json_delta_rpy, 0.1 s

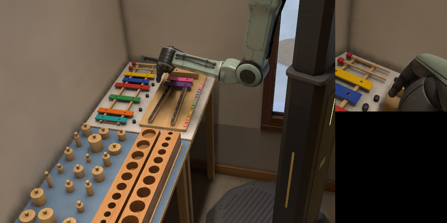R 600 -32 814, 38 0 -93, 38 -91 15, 21, tips 20 28 148, 20 84 150, 8 52 87, -13 49 76. Base. Camera -511 1148 1814, 54 -59 -60, -77 -63 -8

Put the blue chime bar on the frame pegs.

{"arm": {"position": {"x": 22.3, "y": 4.8, "z": -1.3}, "rotation": {"roll": 0.8, "pitch": 0.4, "yaw": -0.2}, "middle": {"middle_x": 0.3, "middle_y": 0.1, "middle_z": 1.7}}}
